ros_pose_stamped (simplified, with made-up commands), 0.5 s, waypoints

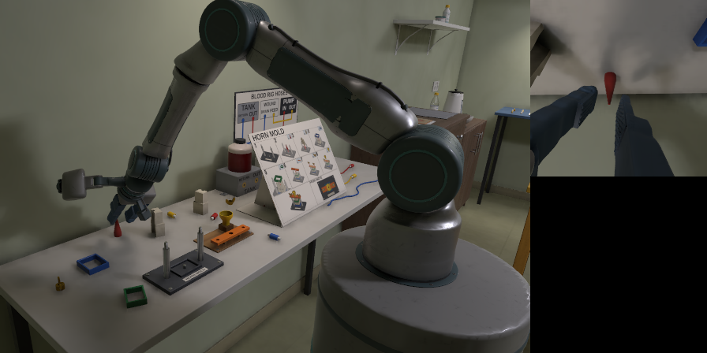R 726 284 65, 63 15 -76, 0 98 20, 31. Base. Camera -284 595 542, 73 -60 -33, -62 -78 5
pose: {position: {x: 0.7259, y: 0.2838, z: 0.0650}, orientation: {x: 0.033, y: 0.937, z: 0.093, w: 0.334}}
gripper: {position: 0.0306}
base: {forward: 0.0000, left: 0.0000, turn_left: 0.000}

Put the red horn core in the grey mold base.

pose: {position: {x: 0.7374, y: 0.2823, z: 0.0330}, orientation: {x: 0.033, y: 0.937, z: 0.093, w: 0.335}}
base: {forward: 0.0000, left: 0.0002, turn_left: 0.000}
